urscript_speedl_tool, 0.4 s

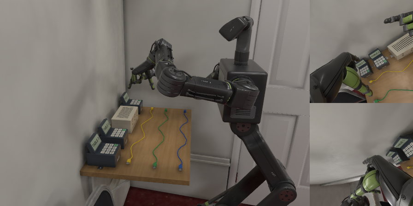R -69 332 1443, -13 -62 -77, -87 45 -22, 72, tips 15 -12 123, 15 105 124, 6 44 74, -10 40 66, -22 39 60. L -64 405 1260, 0 100 0, 100 0 -10, 71, tips 15 12 123, 15 -104 124, 6 -43 74, -10 -40 67, -21 -39 60. Base. Camera 757, 0 36 93, 100 -1 0

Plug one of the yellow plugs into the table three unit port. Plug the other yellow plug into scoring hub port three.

speedl(in_tool([0.191, 0.076, -0.326, 0.29, 2.42, 0.72]), a=5) # right
rq_move(64) # right
set_thumb([0.000, 0.000, 0.000]) # right
set_index([0.000, 0.000, 0.000]) # right
set_middle([0.000, 0.000, 0.000]) # right
set_ring([0.000, 0.000, 0.000]) # right
set_little([0.000, 0.000, 0.000]) # right
speedl(in_tool([0.000, 0.000, 0.000, 0.00, 0.00, 0.00]), a=5) # left
rq_move(66) # left
set_thumb([0.000, 0.000, 0.000]) # left
set_index([0.000, 0.000, 0.000]) # left
set_middle([0.000, 0.000, 0.000]) # left
set_ring([0.000, 0.000, 0.000]) # left
set_little([0.000, 0.000, 0.000]) # left
set_base([0.000, 0.000, 0.000])
